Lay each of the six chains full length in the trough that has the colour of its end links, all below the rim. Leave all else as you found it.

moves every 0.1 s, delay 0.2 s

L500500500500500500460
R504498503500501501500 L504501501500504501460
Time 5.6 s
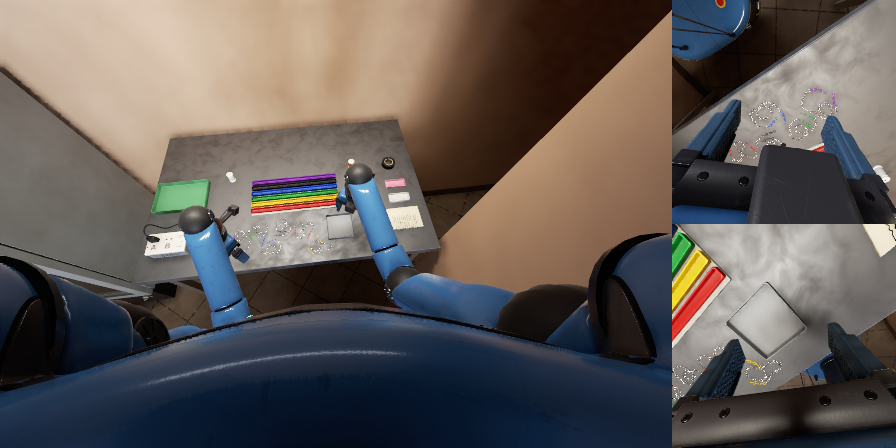C562 R517689359498600504591503458094e545642282 L418682319499600504419497558094e448648247

R509495508501504502500 L509502504501510501460
R517490516501507503500 L517504508501518502500
R525486523502510504500 L525507512501526504500
R532483528503512505500 L530509514502532505460
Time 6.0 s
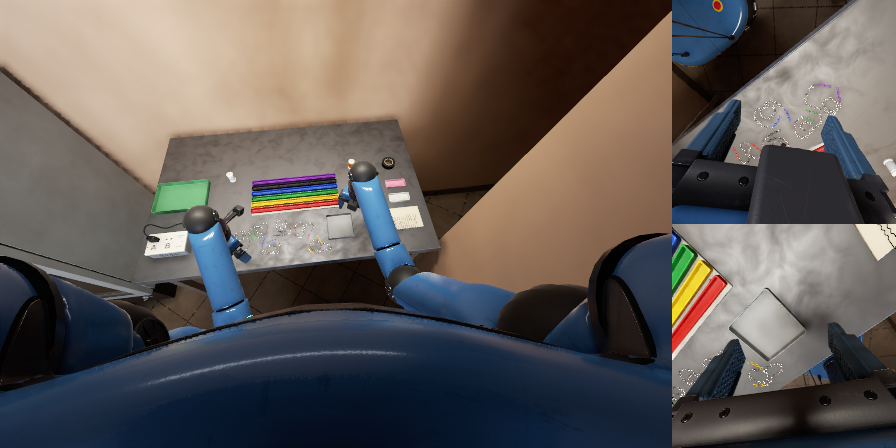C562 R521687363496600505588506453094e546642284 L422683321498600505429495570080e449648246

R536481532503513506500 L534510516502536505460
R537480534503513506500 L536510517502538505468
R537480534503513506500 L536510517502538505500
R536480533504512506500 L535510517503538505500
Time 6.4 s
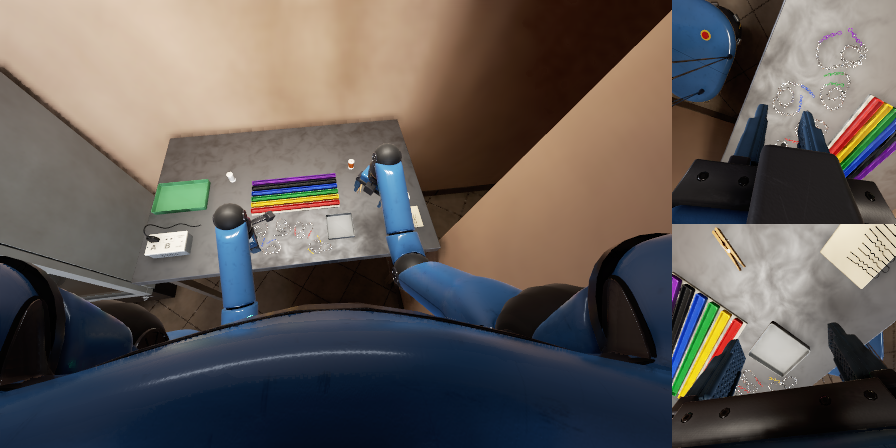C562 R536679377489599511577516438094e551638293 L436687328494599510475489596023e448648245

R537480534504512505500 L535510517503537505500
R537479534504511505500 L536510517502536506500
R537479534504511506500 L536510517502536507500
R535481531504510505500 L536510517503535507500
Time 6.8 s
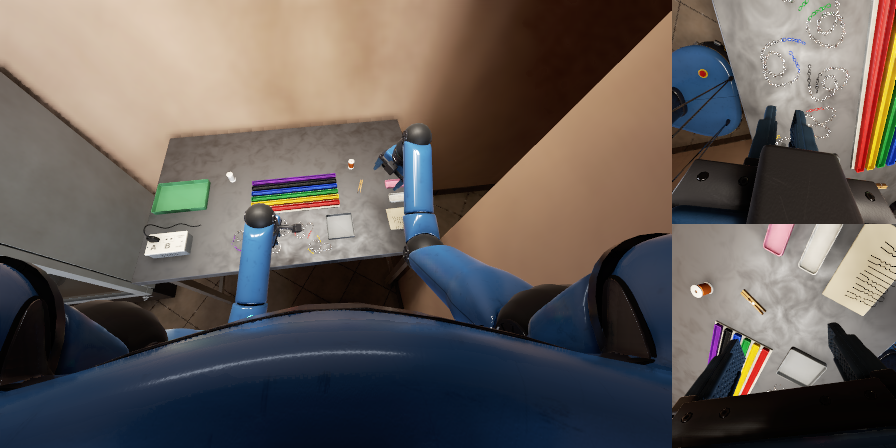C562 R552670392483597519563525426094e559632303 L452692336492598517532486594019e449648248

R531483528504509504500 L536510517503534507500
R524487522503507504500 L536510516502534507500
R517490515502505502500 L535510516502533507500
R509494508502502501500 L533510516503531507500
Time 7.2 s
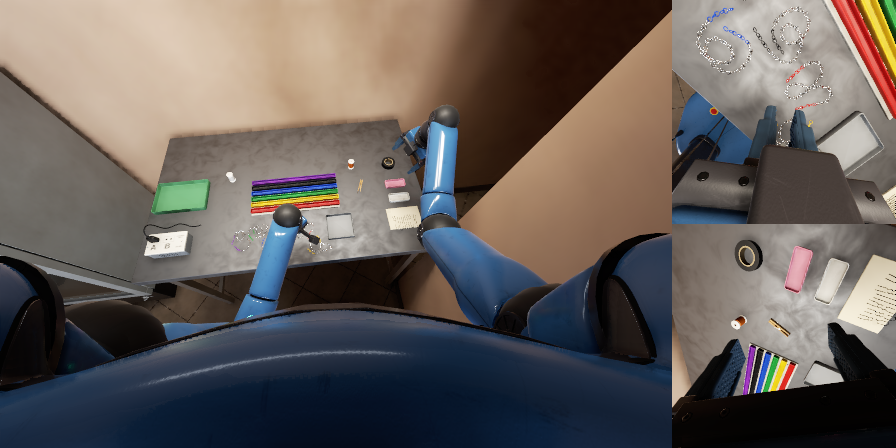C562 R566663404478594526550533420094e566624311 L468697343492597525577491563019e450648252

L530509514503527507500
L523506510502521506500
L516504507501515504500
R500500500 L508503504501508502500
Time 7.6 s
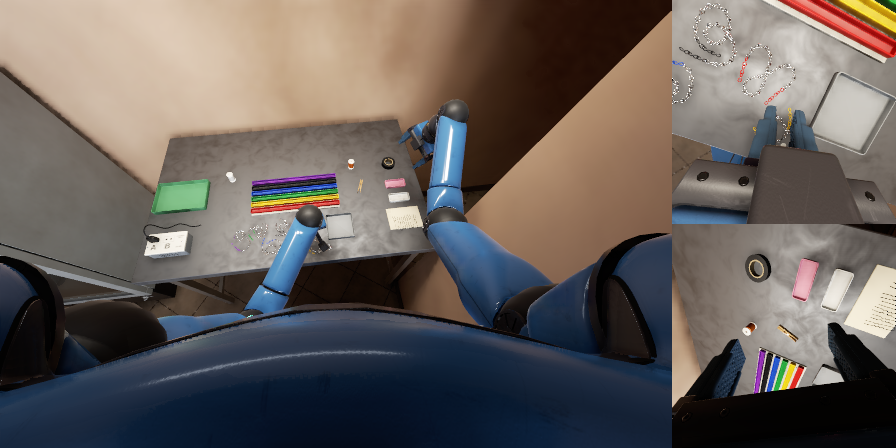C562 R568661406478593528548535420094e567623313 L481701349493595531596499527019e453648258

L503500502
hold
hold
hold
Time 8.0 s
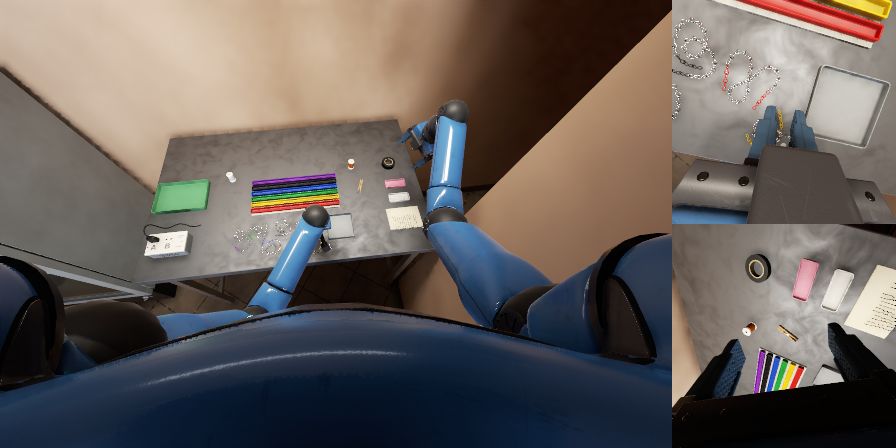C562 R568661406478593528548535420094e567623313 L484701351493594532598500520019e454647259

L500500500
L500503500
L500514500
L499524500
L498528500
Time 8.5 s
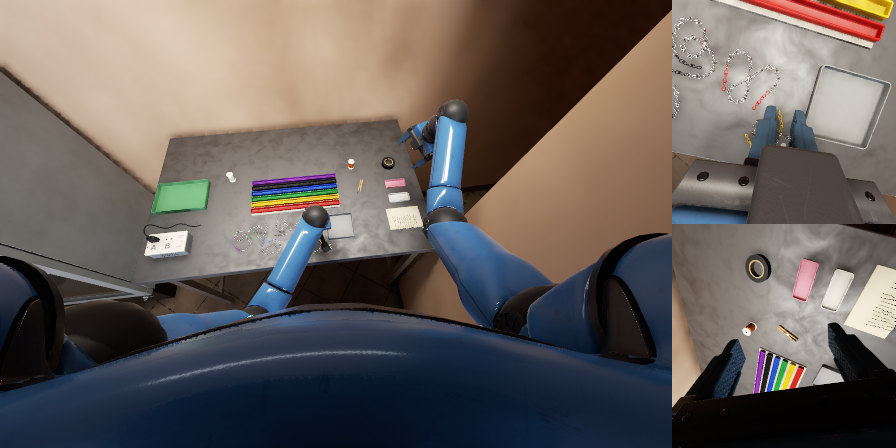C562 R568661406478593528548535420094e567623313 L483704351493594532598500520019e454647259

L498527500
L499521500
L500515500
L500511500
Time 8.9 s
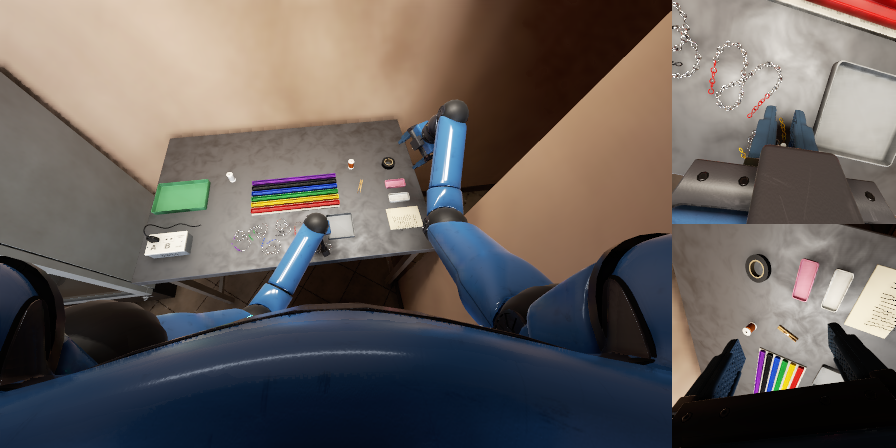C562 R568661406478593528548535420094e567623313 L483716351493594532598500520019e455647260

L500507499
L500506500
hold
hold
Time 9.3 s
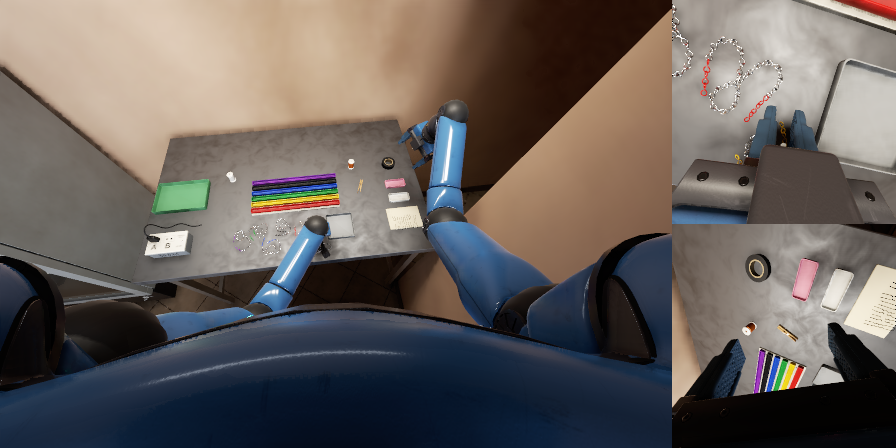C562 R568661407478593528548535420094e567623314 L483718352493594533598500520019e455647261

L500506499
L500503499
R500500501 L500501499499500500487
hold
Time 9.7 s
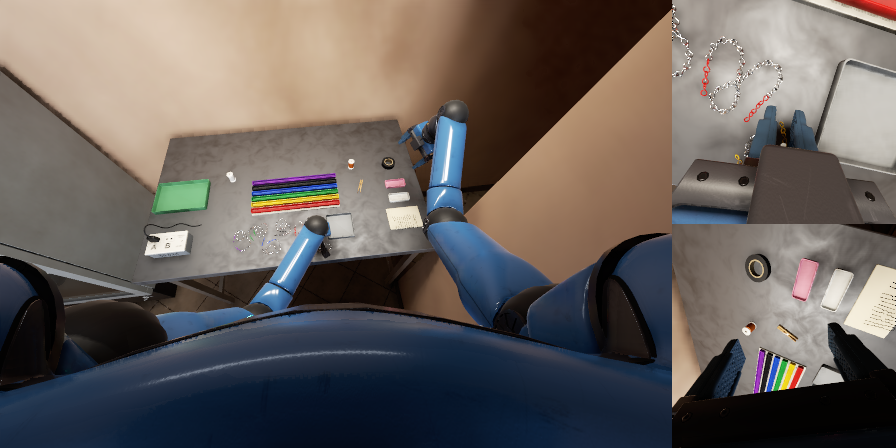C562 R568661406478593528548535420094e567623313 L483718351493594533598500520019e455647261

hold
L500500499
hold
hold
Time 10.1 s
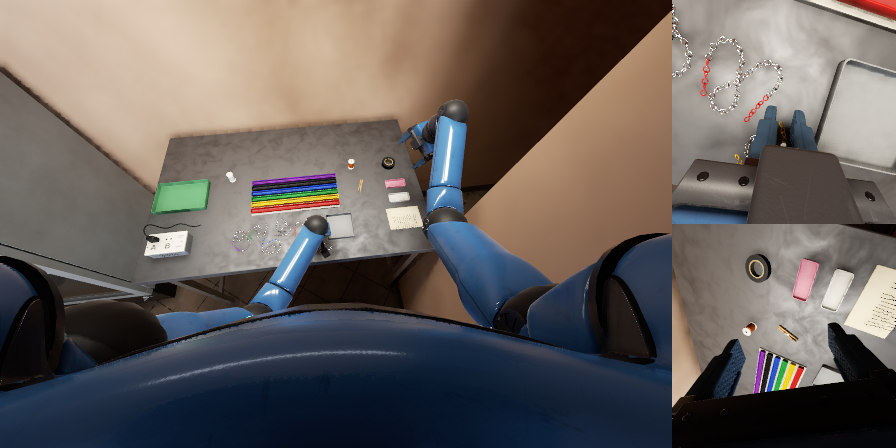C562 R568661406478593528548535420094e567623313 L483718351493594532598500520005e455647260

hold
hold
L500490500
L499477501500500499500
L499465502500498498500
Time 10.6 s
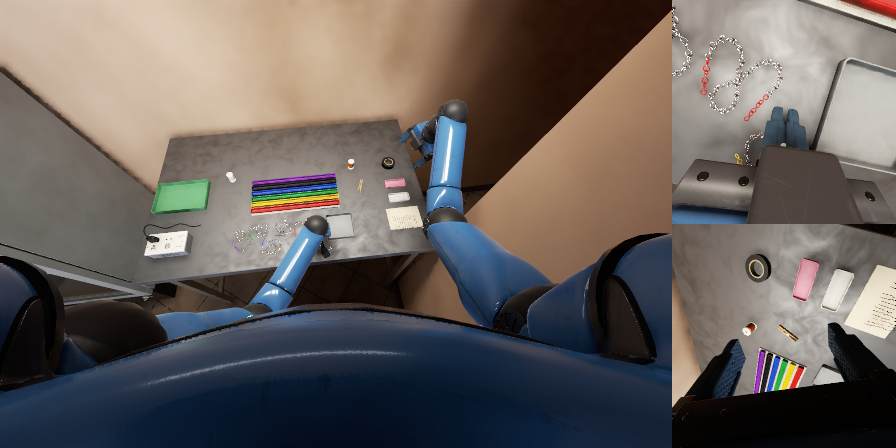C562 R568661406478593528548535420094e567623313 L483716351493595532598500520005e454647260

L499456502500496497500
L499452503500493495500
L498452504500491494500
L497452504499489494500
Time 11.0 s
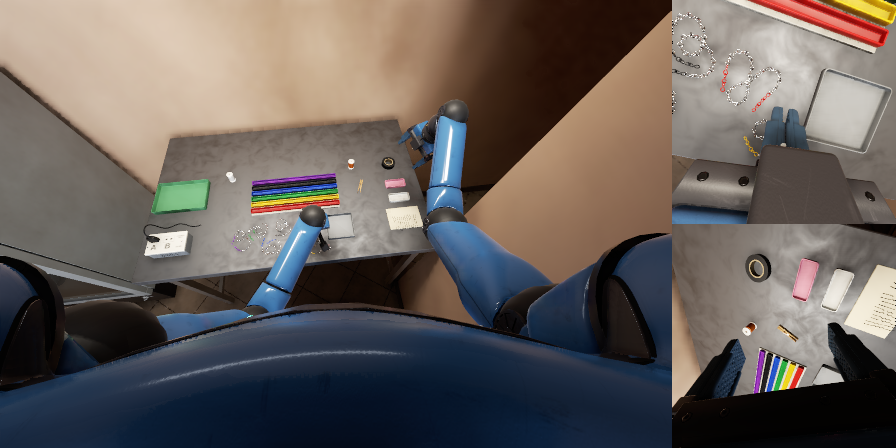C562 R568661406478593528548535420094e567623313 L482698352496595532596495526005e454647259

L497452504499488493500
L497452505499488493500
L497452505499488492500
L497452505501487492500
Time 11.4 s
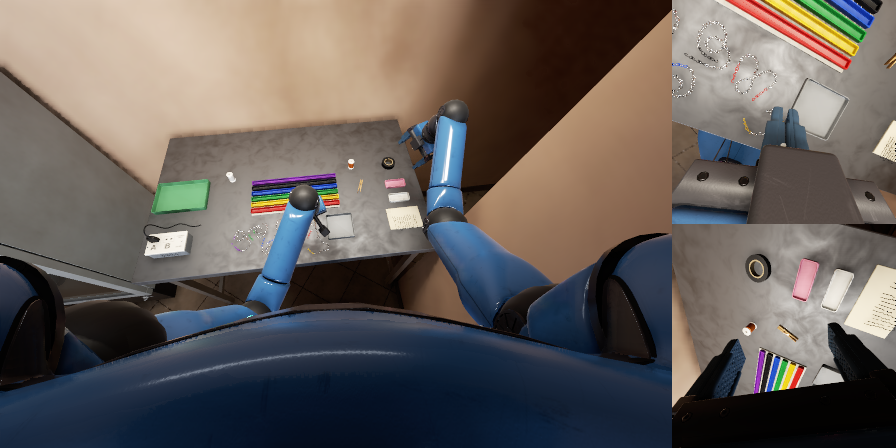C562 R568661406478593528548535420094e567623313 L481677353501595531590486542005e455647264

L497452504503487491500
L498452503504488491500
L498454503505489491500
L498462503505489490500
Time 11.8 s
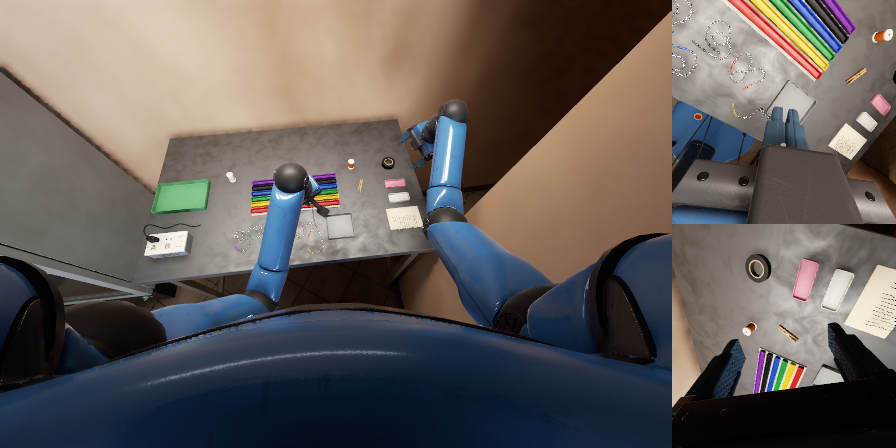C562 R568661406478593528548535420094e567623313 L480655355508593535577472557005e456645270

L498472502505489490500
L498479501504489491500
L499484500503489492500
L499489499502489493500
